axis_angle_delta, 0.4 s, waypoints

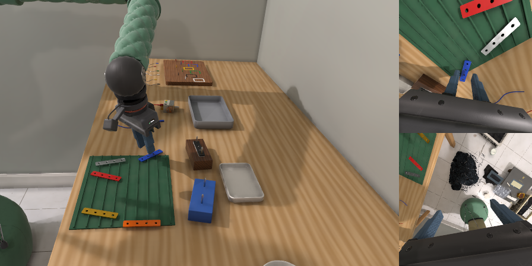R 641 18 269, 0 0 -100, 0 -100 0, 110. L 817 359 45, 1 26 -97, -100 2 0, 28. Camera 1376 -110 498, -55 68 -49, 74 66 8

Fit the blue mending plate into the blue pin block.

right position: 0.0 0.0 0.0; rotation: 0.68 -0.71 0.20 0.1
left position: 0.1 0.0 -2.4; rotation: -0.11 -0.30 0.95 0.1
